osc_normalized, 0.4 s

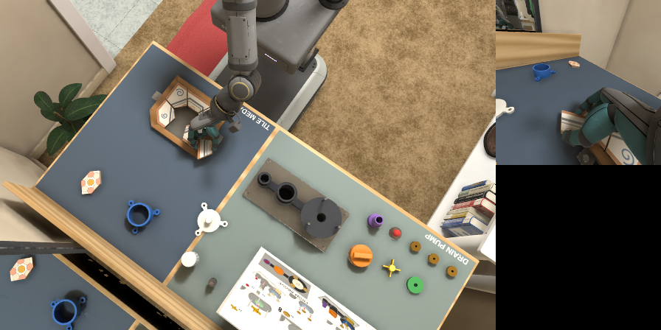R 500 127 46, 46 34 -82, 47 -88 -11, 21, tips 13 16 105, 13 61 105, 6 37 53. Base. Camera 644 366 1075, -16 -12 -98, -58 82 0

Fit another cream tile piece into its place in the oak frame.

[-0.008, -0.202, -0.003, 0.038, 0.135, 0.415, 0.86, 0.000, 0.000, 0.000, 0.000, 0.000, 0.000, 0.000, 0.000, 0.000, 0.000, 0.000, 0.000]
